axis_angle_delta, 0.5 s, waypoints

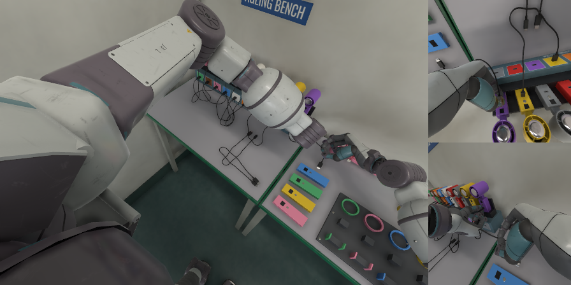R 687 -104 109, -7 70 -71, 99 11 0, 0, tips 23 46 133, 28 62 135, 9 56 79. L 788 27 131, 98 18 -8, 5 16 99, 0, tips 22 -47 153, 25 -67 155, 9 -56 78. Base. Camera 106 42 743, 48 31 -82, 54 -84 0

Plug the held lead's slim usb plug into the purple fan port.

right position: 0.1 -0.2 -0.1; rotation: 0.70 0.71 -0.07 0.1; thumb: 0.2 1.0 -0.5; index: 0.2 -0.9 -0.6; middle: 0.0 -0.1 0.1
left position: 0.6 -0.2 0.0; rotation: -0.97 0.09 0.21 0.8; thumb: 0.6 -3.2 -1.4; index: 0.7 3.3 -1.7; middle: 0.0 0.0 0.0
base: 0.0 0.0 0.0
